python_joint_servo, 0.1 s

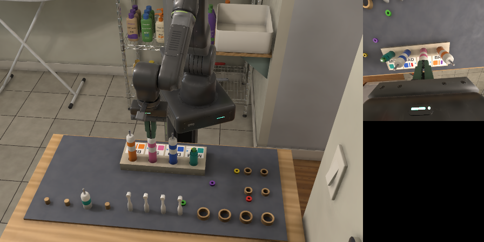R joints 34 24 101 0 56 -9, 353 -279 160, 0 0 -100, -43 -90 0, 5. Torso joints 504. Base. Camera 1273 -495 1026, -72 25 -65, 33 94 0
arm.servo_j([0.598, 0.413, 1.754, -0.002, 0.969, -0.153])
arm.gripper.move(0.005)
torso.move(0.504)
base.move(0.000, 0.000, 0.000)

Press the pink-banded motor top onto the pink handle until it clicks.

arm.servo_j([0.597, 0.404, 1.746, 0.000, 0.991, -0.153])
arm.gripper.move(0.000)
